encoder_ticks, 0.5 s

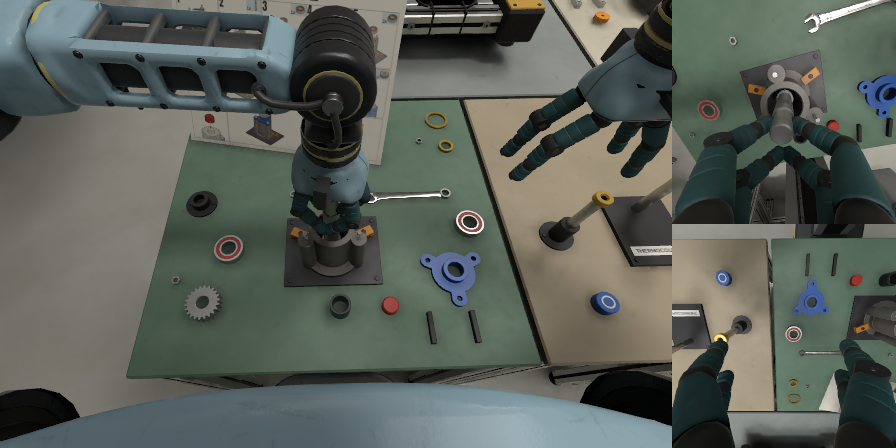R joints 97 75 -75 123 104 -108 -40, 373 -290 242, 0 0 -100, 0 100 0, 112, tips 19 -66 131, 19 66 131, -19 66 131, -19 -66 131. L joints 100 19 -93 112 -81 89 -12, 351 0 157, -1 4 -100, -25 -97 -3, 13, tips 19 13 130, 19 -16 131, -19 -5 130, -19 5 130. Torso joints 658. Base. Camera 120 -3 541, 49 -1 -87, -3 -100 0
3155,2901,1199,3451,3232,824,1599,112,19,-66,131,19,66,131,-19,66,131,-19,-66,131,3183,2263,992,3320,1128,3060,1910,13,19,13,130,19,-16,131,-19,-5,130,-19,5,130,658,0,0,2048

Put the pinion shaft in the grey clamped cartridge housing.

3155,2901,1199,3452,3232,825,1599,112,19,-66,131,19,66,131,-19,66,131,-19,-66,131,3163,2263,969,3327,1096,3037,1915,0,19,-10,118,20,23,105,-19,27,105,-19,-28,105,658,0,0,2048
